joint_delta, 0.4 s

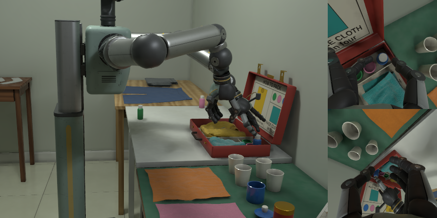R joints 132 83 -120 120 -80 13 -6, 453 -387 975, 20 21 -96, -70 71 1, 34, tips 0 -27 145, 23 25 147, 0 25 146, -23 25 147. L joints 97 -18 -116 60 -42 -6 -135, 643 -261 882, 46 -37 -81, -62 -79 0, 44, tips 0 31 145, 23 -103 129, 0 -30 147, -23 -100 131. Torso joints 680. Base. Camera -29 -1598 1312, 20 95 -24, 98 -20 3

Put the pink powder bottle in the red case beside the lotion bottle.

R500500500500500500500501t500499500i500500501m500500500r500500500 L567615541689444450579501t500501500i500500500m500501500r500497497 B500500500
